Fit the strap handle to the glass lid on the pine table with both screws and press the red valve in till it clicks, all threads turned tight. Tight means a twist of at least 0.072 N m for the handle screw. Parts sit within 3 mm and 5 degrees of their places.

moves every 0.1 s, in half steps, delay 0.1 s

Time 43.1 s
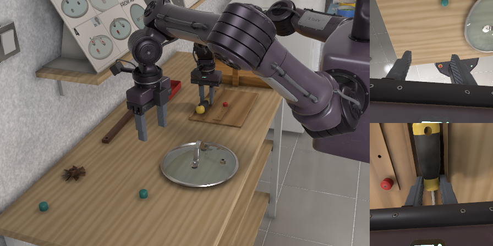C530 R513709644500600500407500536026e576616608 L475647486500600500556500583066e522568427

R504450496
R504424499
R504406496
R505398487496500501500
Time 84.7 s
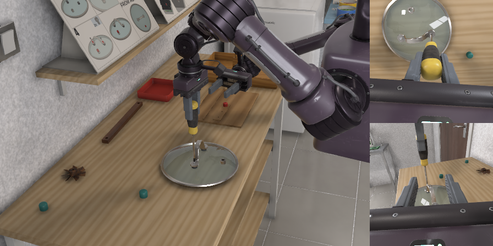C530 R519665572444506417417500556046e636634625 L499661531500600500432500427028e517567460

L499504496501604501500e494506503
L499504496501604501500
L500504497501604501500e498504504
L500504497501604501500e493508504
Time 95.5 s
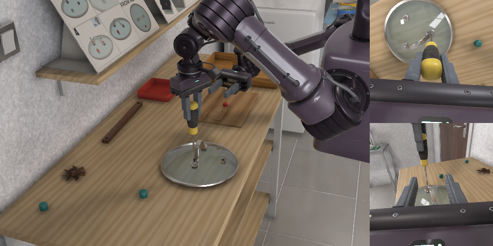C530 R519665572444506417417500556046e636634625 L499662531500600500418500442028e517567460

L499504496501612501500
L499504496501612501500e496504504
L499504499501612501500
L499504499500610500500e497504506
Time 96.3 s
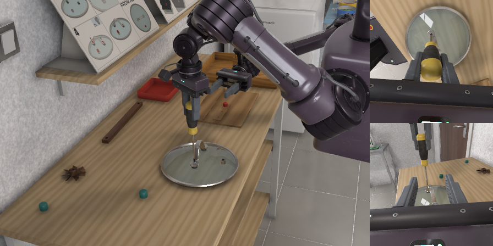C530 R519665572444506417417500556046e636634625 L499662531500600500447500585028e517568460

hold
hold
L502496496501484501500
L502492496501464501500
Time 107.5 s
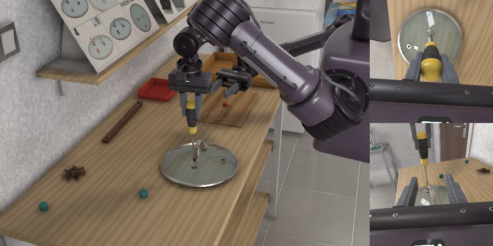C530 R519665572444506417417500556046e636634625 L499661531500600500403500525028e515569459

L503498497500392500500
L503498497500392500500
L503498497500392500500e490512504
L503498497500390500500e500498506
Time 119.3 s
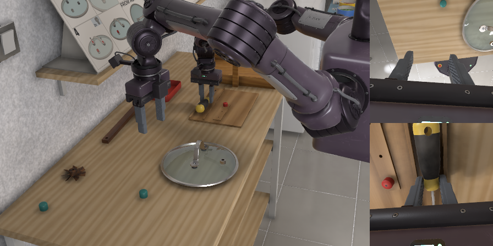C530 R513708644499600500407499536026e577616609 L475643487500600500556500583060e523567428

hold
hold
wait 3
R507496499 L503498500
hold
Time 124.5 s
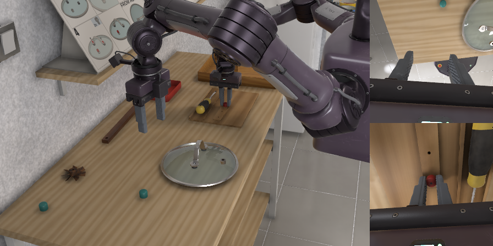C530 R531708637500600500407500536016e598611621 L475643487500600500556500583060e523567428

hold
R501480499
R503458497
R502434487
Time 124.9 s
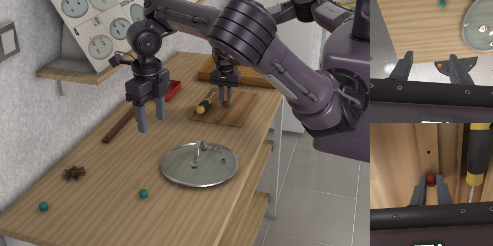C530 R530704637500600500407500536016e599609621 L475643488500600500556500583060e523567428

R500424473
R496442442
R493470412500500500500e492476491
R491490398e486474488
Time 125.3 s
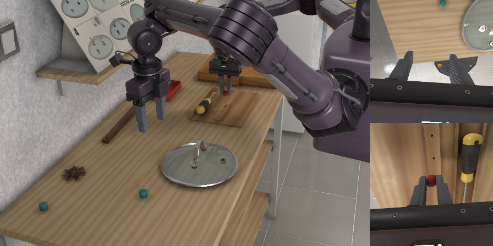C530 R530693627500600500407500536016e601604621 L475643487500600500556500583060e523567428

R491498395e478486488
R493500395e474498489
R492500396e465502486
R491500395e459490478
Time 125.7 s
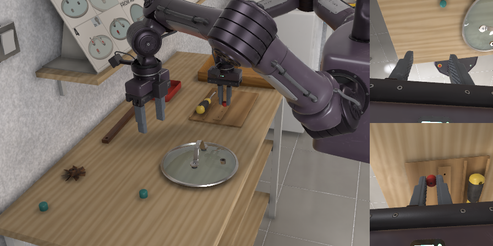C530 R527692604500600501407500536016e598601619 L475643487500600500556500583060e523567429

R491500395e455480471
R492500396e453486470
R492500396
R492500396
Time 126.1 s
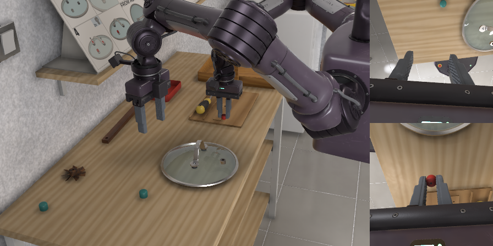C530 R525692578500600501407500536016e586598612 L475643487500600500556500583060e523567429

R493500398
R493500398
R491500398e444490445
R492500399e446478435
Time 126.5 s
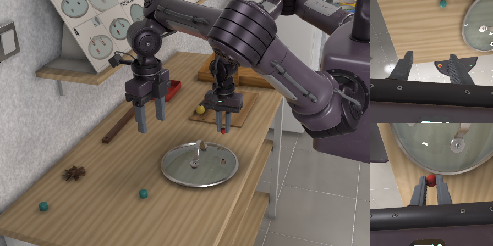C530 R523693558500600500407500536016e577599605 L475643487500600500556500583060e523567429

R492498405e452490438
R495498423e463502453
R497500446
R500500473
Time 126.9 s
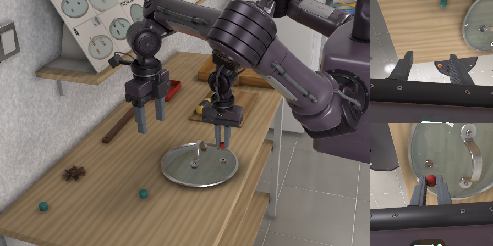C530 R521693538500600501407500536016e566597591 L475643487500600500556500583060e523567429

hold
hold
hold
hold
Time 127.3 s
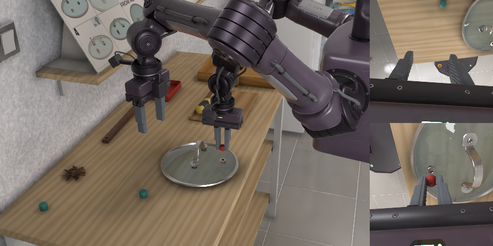C530 R521693537500600500407500536016e565597590 L475643487500600500556500583060e523567429

hold
R501498501
hold
R503498503
hold
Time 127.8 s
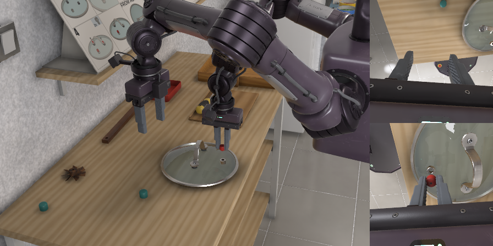C530 R521693537500600500407500536016e565597590 L475643487500600500556500583060e523567429

hold
hold
R503520500
R503540500
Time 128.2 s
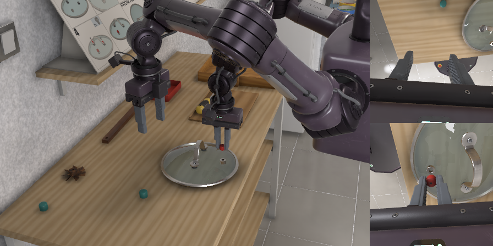C530 R521693537500600500407500536016e565597590 L475643487500600500556500583060e523567429

R504538502
R503526500
R503518500
R504512502
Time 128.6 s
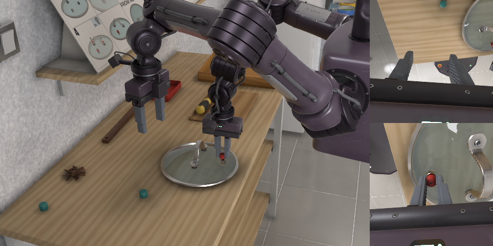C530 R521701537500600500407500536016e564602590 L475643487500600500556500583060e523567429

R503514500
R501516501
R501520501
R501522501
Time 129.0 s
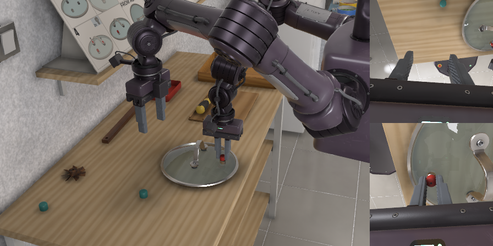C530 R521703537500600500407500536016e563603590 L475643487500600500556500583060e522567429

R503518500
hold
hold
R503512500
R503506500
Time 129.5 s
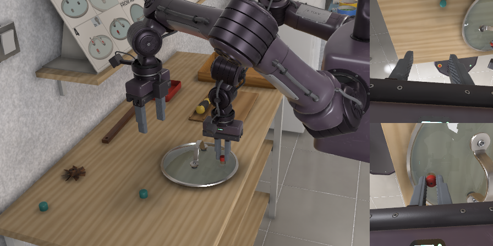C530 R521703537500600500407499536016e563603590 L475643487500600500556500583060e522567429

R503502500
R503498500
hold
hold
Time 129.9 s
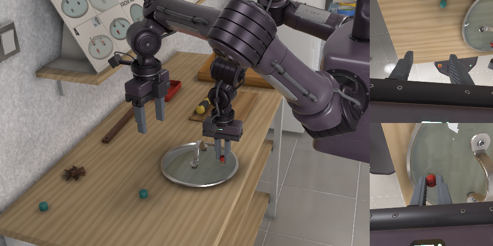C530 R521703537500600500407500536016e563603590 L474643487500600500556500583060e522567429

R503498500500500500525
hold
hold
hold
hold
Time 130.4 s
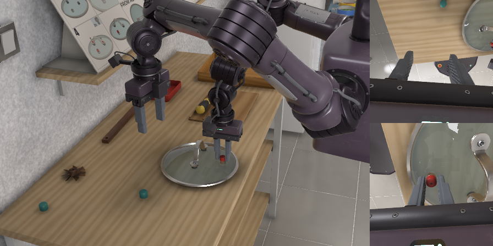C530 R521703537500600500407500536027e563603590 L475643487500600500556500583060e523567429

hold
hold
hold
R503484503
R503456503e510472502
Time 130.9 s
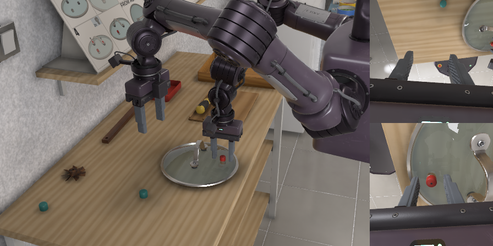C530 R521703537500600500407500536041e563603590 L475643487500600500556500583060e523567429

R507430507e520454507
R510410520e532446517
R513414526e538440514
R512432525e532446506
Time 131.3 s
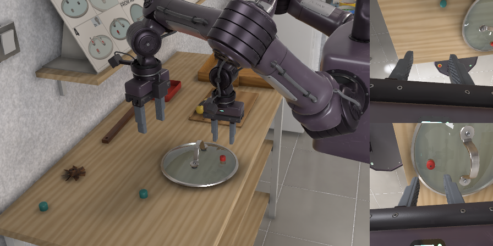C530 R522684541500600500407500536041e570590593 L475643487500600500556500583060e523567429

R509458516e521470505
Re508490503
R501498501
hold
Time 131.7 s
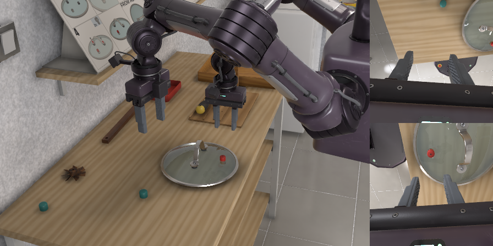C530 R523679543500600500407500536041e573586594 L475643487500600500556500583060e523567429

hold
hold
hold
hold
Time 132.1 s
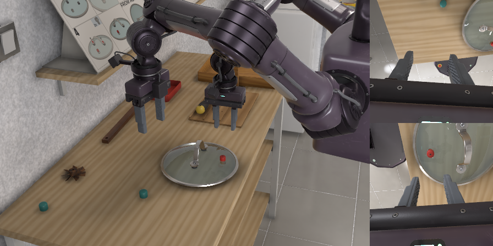C530 R523679543500600500407500536041e573586593 L475643487500600500556500583060e523567429

hold
hold
hold
hold
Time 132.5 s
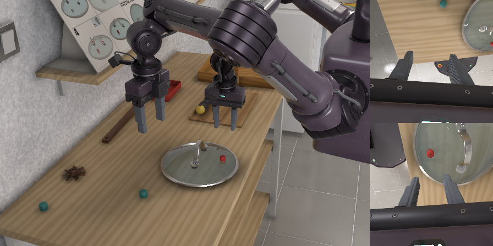C530 R523679543500600500407500536041e573586593 L475643487500600500556500583060e523567429

hold
hold
hold
hold
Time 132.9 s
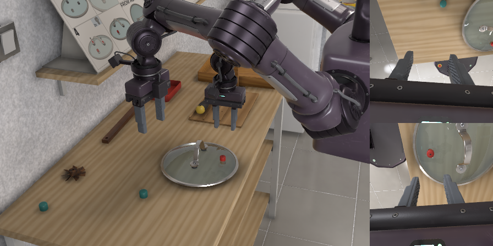C530 R523679543500600500407500536041e573586593 L475643487500600500556500583060e523567429

done
